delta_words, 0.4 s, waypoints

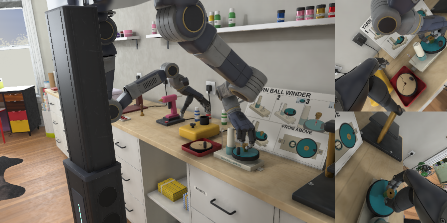R 291 437 1019, 0 100 0, 40 0 -92, 19, tips 16 29 124, 24 62 125, 7 64 124, -10 43 56, -22 41 51. L 105 338 1167, -2 100 0, -93 -2 -37, 96, tips 15 21 118, 21 -115 119, 4 -115 120, -13 -116 117, -28 -112 96. Base. Camera 522, -2 26 97, 100 6 0

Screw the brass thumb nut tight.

R left 1 cw 26 close 15t503516495i498491497m500493497r500500500l500500500 L right 0t499500500r500500500l500500501 B500500500
